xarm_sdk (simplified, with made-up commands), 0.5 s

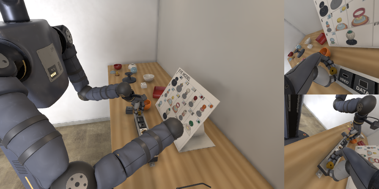R 481 -109 62, 0 0 -100, -40 92 0, 20, tips 15 30 124, 24 65 125, 6 65 125, -10 43 56, -22 42 51. L 441 174 61, 0 0 -100, -56 -83 0, 20, tips 16 -29 124, 24 -64 125, 6 -64 124, -10 -43 56, -22 -42 51. Base. Camera 416 -594 610, 5 87 -49, 100 -6 -1
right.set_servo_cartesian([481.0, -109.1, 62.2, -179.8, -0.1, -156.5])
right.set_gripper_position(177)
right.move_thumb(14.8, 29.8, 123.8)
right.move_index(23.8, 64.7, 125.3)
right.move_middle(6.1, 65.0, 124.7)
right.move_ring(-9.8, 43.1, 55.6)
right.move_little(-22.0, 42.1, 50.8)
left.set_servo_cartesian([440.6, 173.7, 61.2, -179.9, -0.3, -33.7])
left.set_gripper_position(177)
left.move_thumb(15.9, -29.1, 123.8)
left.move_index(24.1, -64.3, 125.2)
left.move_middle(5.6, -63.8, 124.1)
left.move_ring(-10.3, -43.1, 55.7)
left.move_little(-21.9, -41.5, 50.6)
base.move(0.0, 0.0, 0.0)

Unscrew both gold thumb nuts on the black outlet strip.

right.set_servo_cartesian([481.4, -108.8, 62.0, -179.8, -0.2, -170.4])
right.set_gripper_position(59)
right.move_thumb(14.8, 30.7, 123.3)
right.move_index(23.9, 64.2, 124.8)
right.move_middle(6.2, 64.5, 124.2)
right.move_ring(-9.9, 43.4, 55.4)
right.move_little(-21.7, 42.1, 50.7)
left.set_servo_cartesian([442.8, 174.4, 61.1, -180.3, 0.0, -48.4])
left.set_gripper_position(58)
left.move_thumb(16.1, -30.1, 123.8)
left.move_index(24.0, -64.4, 125.2)
left.move_ring(-10.5, -43.4, 55.5)
left.move_little(-21.5, -41.5, 50.6)
base.move(0.1, 0.0, 0.0)
